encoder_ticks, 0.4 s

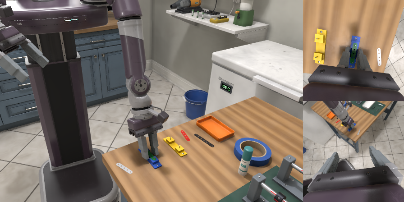R joints 4 -7 68 108 108 38 15, 368 -78 284, 38 57 -73, 84 -55 1, 94. L joints 0 70 36 55 82 -2 105, 546 201 22, 32 4 -95, 14 -99 0, 26. Torso joints 860. Camera 1091 -52 565, -78 37 -51, 42 91 2
2094,1966,2826,3275,3279,2485,2214,94,2053,2850,2453,2677,2984,2023,3241,26,860

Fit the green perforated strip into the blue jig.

2094,1966,2826,3275,3280,2486,2213,94,2052,2776,2482,2721,2984,2023,3242,26,861
